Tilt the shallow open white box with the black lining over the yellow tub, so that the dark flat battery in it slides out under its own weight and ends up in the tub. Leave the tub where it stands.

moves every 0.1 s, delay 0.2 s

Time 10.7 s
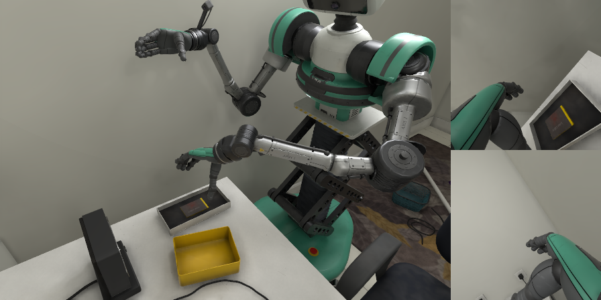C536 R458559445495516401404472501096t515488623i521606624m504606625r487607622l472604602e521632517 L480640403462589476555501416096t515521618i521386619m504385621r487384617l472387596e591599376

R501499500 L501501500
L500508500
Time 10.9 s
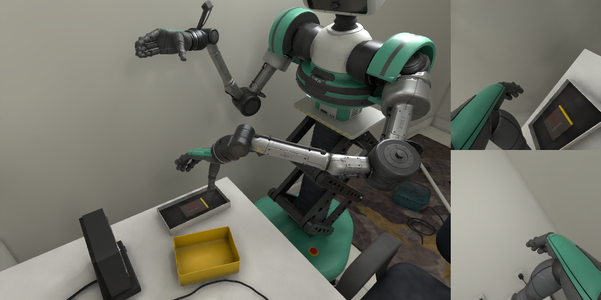C536 R458559445495516401404472501096t515488623i521606624m504606625r487607622l472604602e521632517 L480641403462589475554500416096t515521618i521386619m504385621r487384617l472387596e591599376

L500516499
L499521499e500505502
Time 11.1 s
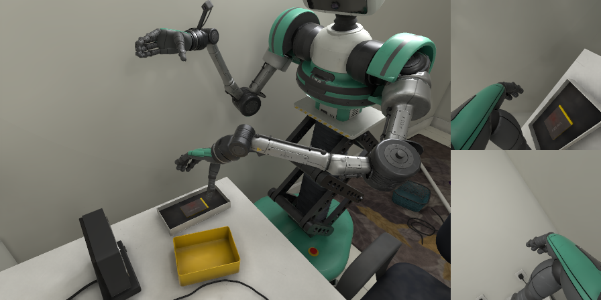C536 R458559445495516401404472501096t515488623i521606624m504606625r487607622l472604602e521632517 L480641403462589475555500416096t515521618i521386619m504385621r487384617l472387596e591600376

L500522499
L500522498
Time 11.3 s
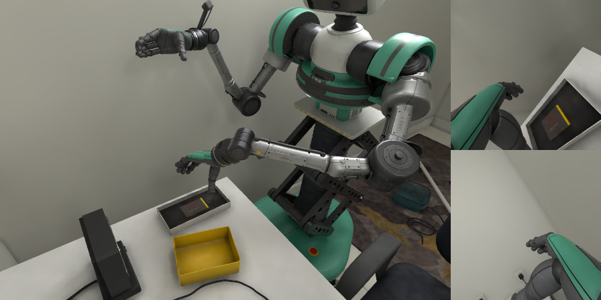C536 R458559445495516401404472501096t515488623i521606624m504606625r487607622l472604602e521632517 L480644403462589475555500416096t515521618i521386619m504385621r487384617l472387596e591601376

L500522499
L499522499
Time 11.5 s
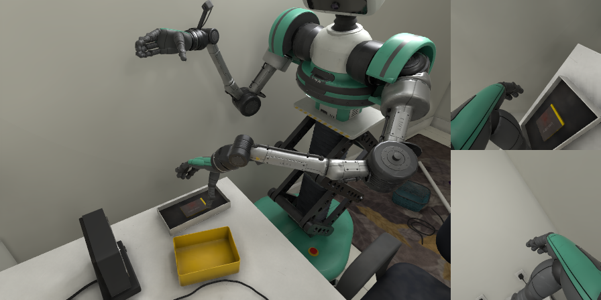C536 R458559445495516401404472501096t515488623i521606624m504606625r487607622l472604602e521632517 L480649403462589475555500416096t515521618i521386619m504385621r487384617l472387596e591602377

L499521499
L499518499
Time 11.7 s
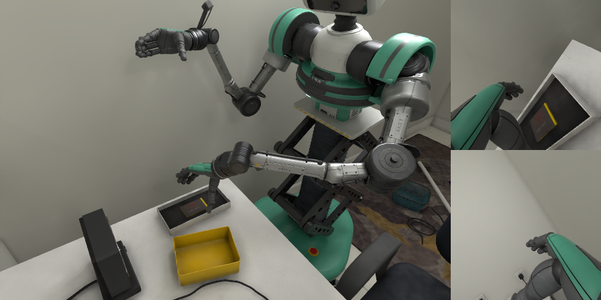C536 R458559445495516401404472501096t515488623i521606624m504606625r487607622l472604602e521632517 L480654403462589475555500416096t515521618i521386619m504385621r487384617l472387596e591603378

L500515499
L500509499
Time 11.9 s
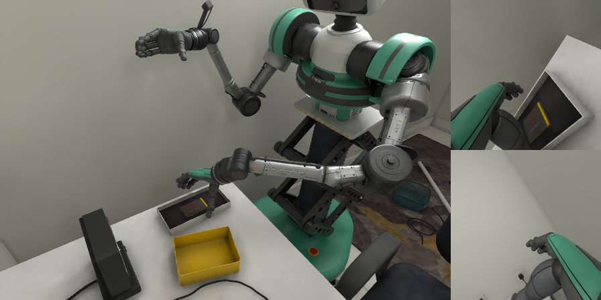C536 R458559445495516401404472501096t515488623i521606624m504606625r487607622l472604602e521632517 L480659402462589475555500416096t515521618i521386619m504385621r487384617l472387596e591605379

hold
hold
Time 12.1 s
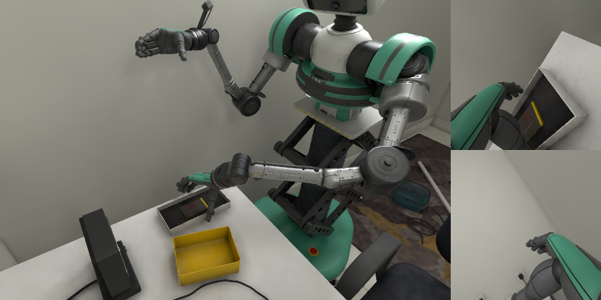C536 R458559445495516401404472501096t515488623i521606624m504606625r487607622l472604602e521632517 L479662402462589475555500416096t515521618i521386619m504385621r487384617l472387596e590607380

hold
hold
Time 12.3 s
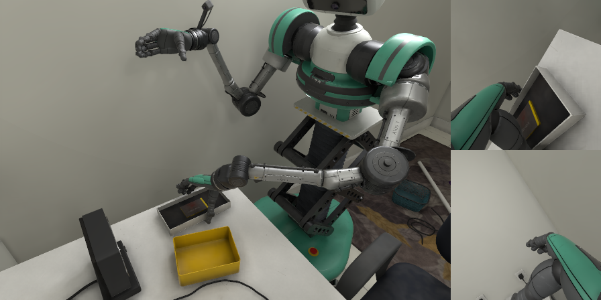C536 R458559445495516401404472501096t515488623i521606624m504606625r487607622l472604602e521632517 L480663402462589475555500416096t515521618i521386619m504385621r487384617l472387596e590607380

Lt500498501i500503502m500504502r500503502l500503502
Lt500496503i500506503m500506503r500506503l500505503
Li500506503m500506503r500506503
Lt500495503i500506503m500505503r500506503l500505504
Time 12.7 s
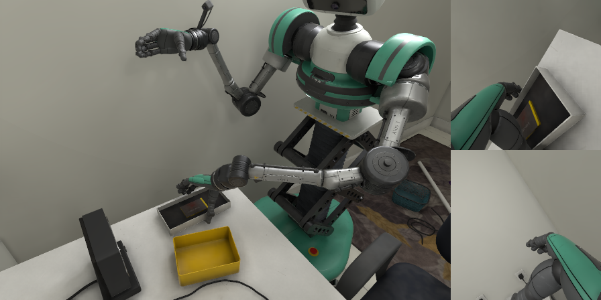C536 R458559445495516401404472501096t515488623i521606624m504606625r487607622l472604602e521632517 L480663402462589475555500416096t515521618i521387620m504386621r487385618l472389598e590607380

Lt500493503m500505502r500504502l500505504
Lt500493503i500504502m500505501r500504502
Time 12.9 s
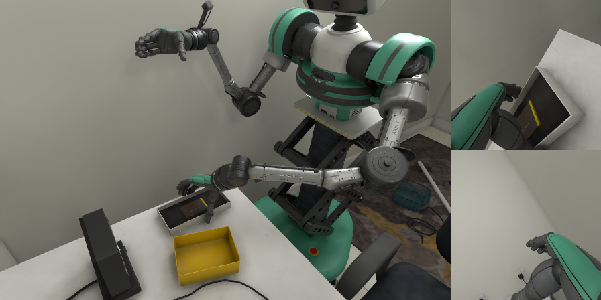C536 R458559445495516401404472501096t515488623i521606624m504606625r487607622l472604602e521632517 L480663402462589475555500416096t515518620i521391622m504390623r487390620l472392599e590607380

Lt500496502i500503502m500505501r500504501l500504502
Lt501500500i500499500m500505500r500505500l500503502
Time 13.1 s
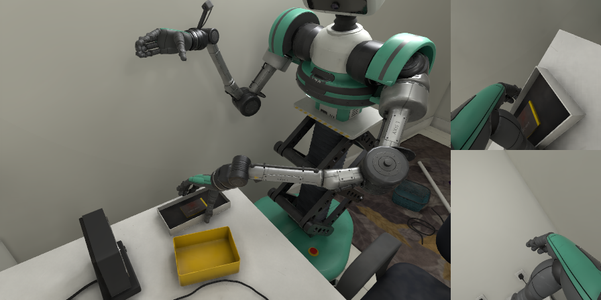C536 R458559445495516401404472501096t515488623i521606624m504606625r487607622l472604602e521632517 L480663402462589475555500416096t515515622i521393623m504393625r487392621l472395602e590607380

Lm500506500r500505500
Lr500505500l500499500
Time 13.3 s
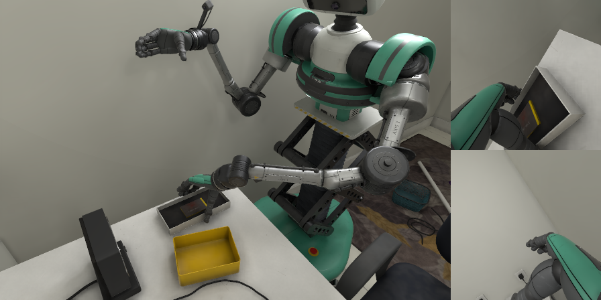C536 R458559445495516401404472501096t515488623i521606624m504606625r487607622l472604602e521632517 L480663402462589475555500416096t514515622i521392623m504396625r488395622l472398603e591607380

Lm500505500r500505500l500501500
Lm500506500r500505500l501504502
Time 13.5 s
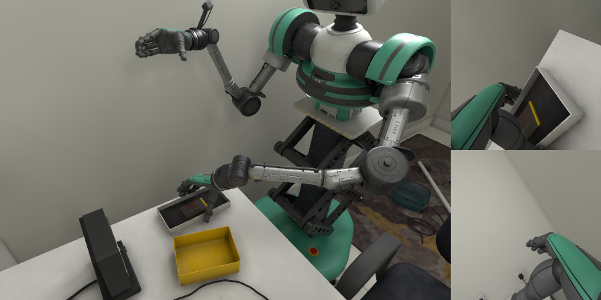C536 R458559445495516401404472501096t515488623i521606624m504606625r487607622l472604602e521632517 L479663402462589475555500416096t515515622i521391623m504400625r488398621l472399604e590607380

Lt500497501i500503501m500501500r500502500
Lt500491502i500506502m500501500
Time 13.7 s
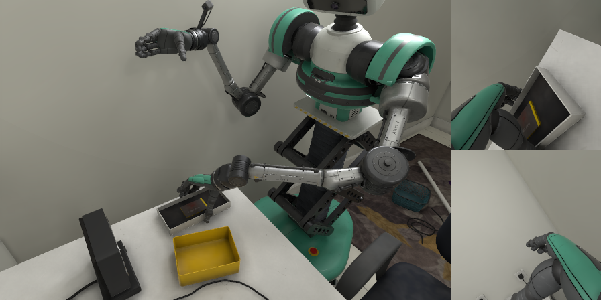C536 R458559445495516401404472501096t515488623i521606624m504606625r487607622l472604602e521632517 L479663402462589475555500416096t515515622i521391623m504402625r488401621l472400605e590607380

Lt499485504i500508503m500502501
Lt500483504i500507502m500504500r500501500
Lt500486503m500505500r500503501
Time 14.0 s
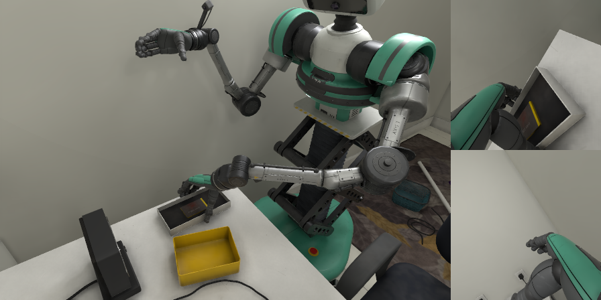C536 R458559445495516401404472501096t515488623i521606624m504606625r487607622l472604602e521632517 L480663402462589475555500416096t515511623i521394624m504402625r488402621l473403606e591607380

Lt500484504i500511503m500509500r500504501l500503501
L500497501i500509503
L500488501r500503500
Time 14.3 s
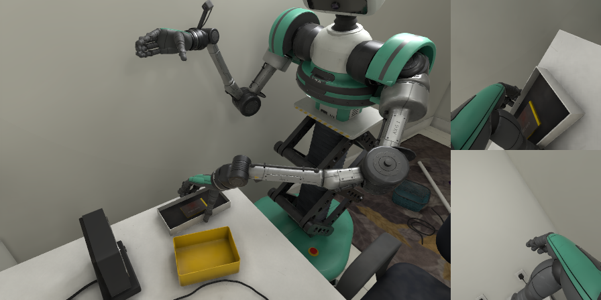C536 R458559445495516401404472501096t515488623i521606624m504606625r487607622l472604602e521632517 L480663402462589475555500416096t515510623i521396624m504402625r488402622l473403606e591607380

L500478500500499500500
L499467498501497500500
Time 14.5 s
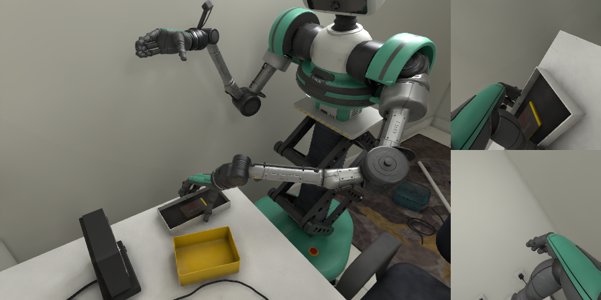C536 R458559445495516401404472501096t515488623i521606624m504606625r487607622l472604602e521632517 L480661402462589475555500416096t515512623i521396625m504404625r488404622l473408608e591606380

L498463497501494500500
L496470496502489500500e498487494
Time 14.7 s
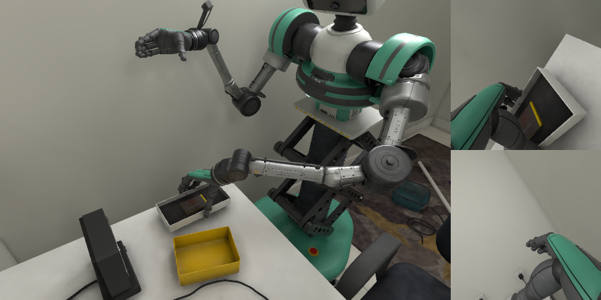C536 R458559445495516401404472501096t515488623i521606624m504606625r487607622l472604602e521632517 L479656402462589475556500417096t515512623i521396625m504404625r487404622l473409608e591605379

L494479495502485500500
L493487494503482499500
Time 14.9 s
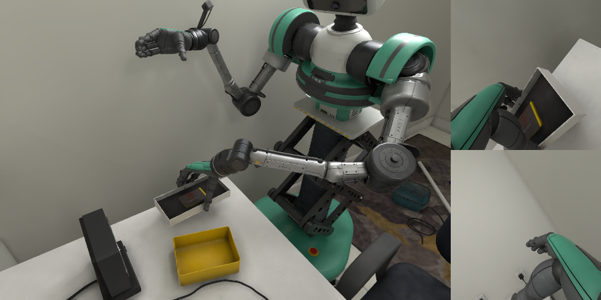C536 R458559445495516401404472501096t515488623i521606624m504606625r487607622l472604602e521632517 L479649401464589473560501420096t515512623i521396625m504404625r487404622l473409608e591603377

L493490494503482499500
L493492493502482500500
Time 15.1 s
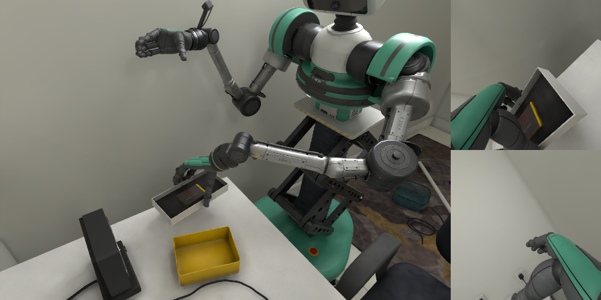C536 R458559445495516401404472501096t515488623i521606624m504606625r487607622l472604602e521632517 L477645399469590470572502431096t515512623i521396625m504404625r487404622l473409608e590600377

L493493494502482500500t500482504i499507502m500506500r500502500
L494495494503482499500
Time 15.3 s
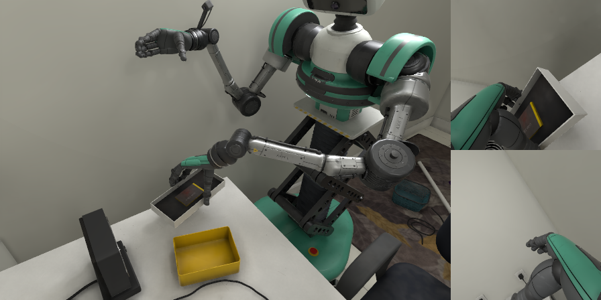C536 R458559445495516401404472501096t515488623i521606624m504606625r487607622l472604602e521632517 L476643398473591468581503441096t515512623i521396625m504404625r487404622l473409608e588600377

L493495493503482500500
L493495493502482500500
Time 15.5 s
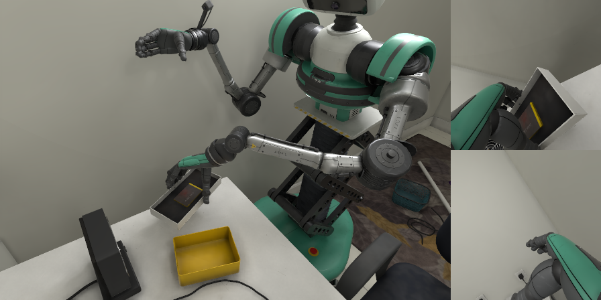C536 R458559445495516401404472501096t515488623i521606624m504606625r487607622l472604602e521632517 L475642397477592467586504450096t515512623i521396625m504404625r487404622l473409608e588600378

L493496493502482499500
L493496493502482499500
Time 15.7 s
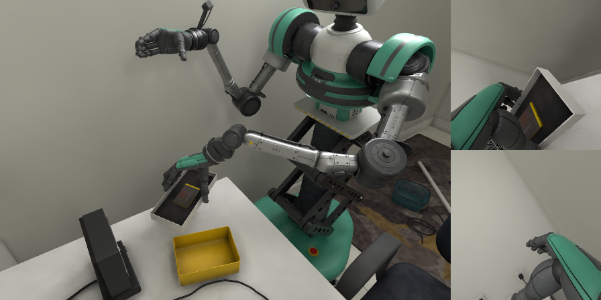C536 R458559445495516401404472501096t515488623i521606624m504606625r487607622l472604602e521632517 L474642395482592466592504462096t515512623i521396625m504404625r487404622l473409608e586601379

L493496493502481500500
L493496493503482500500
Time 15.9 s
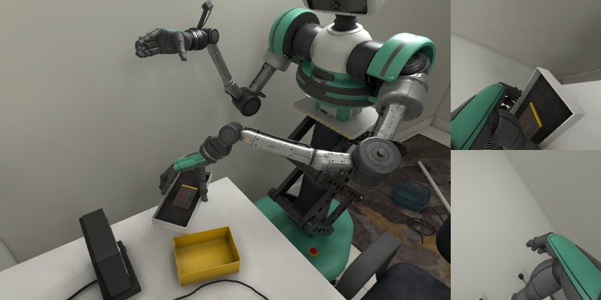C536 R458559445495516401404472501096t515488623i521606624m504606625r487607622l472604602e521632517 L472641393489593466598504478096t515512623i521396625m504404625r487404622l473409608e582601382

L493496493503482499500
L493496493502482499500
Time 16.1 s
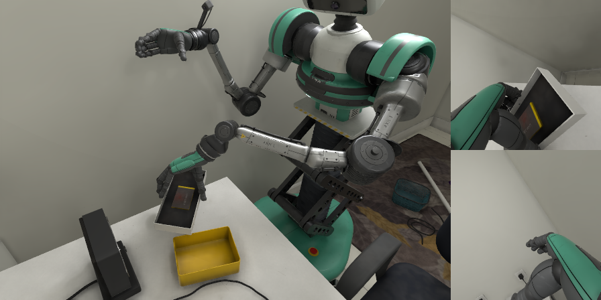C536 R458559445495516401404472501096t515488623i521606624m504606625r487607622l472604602e521632517 L471640392492594466599505489096t515512623i521396625m504404625r487404622l473409608e581601382

L493497493502482500500e486494509
L493497493502482500500
